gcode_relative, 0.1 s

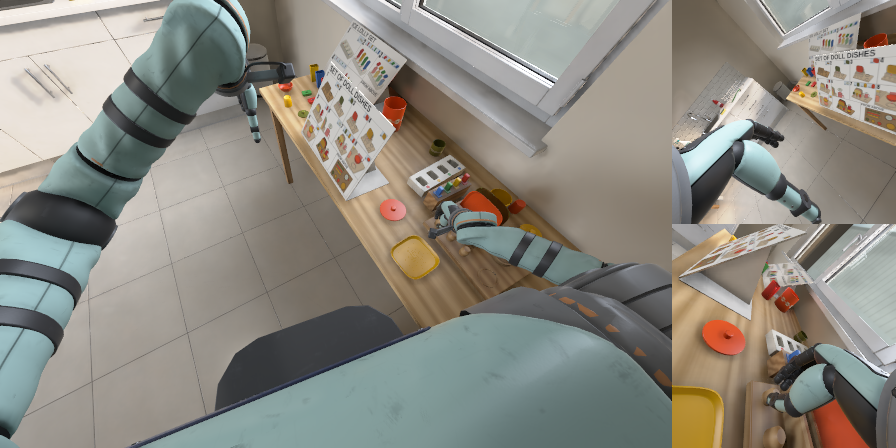R 339 -452 111, 11 -8 -99, 89 -44 13, 13, tips 13 27 104, 18 53 105, 4 52 106. L 522 -13 426, 0 0 -100, -100 0 0, 81, tips 13 10 103, 18 -89 104, 3 -89 105. Base. Camera 84 -26 726, 48 -18 -86, -33 -94 2

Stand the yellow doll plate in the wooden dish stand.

T1 G91 G1 X1.4 Y11.1 Z-6.3 A1.5 B3.8 C4.6 S13.2
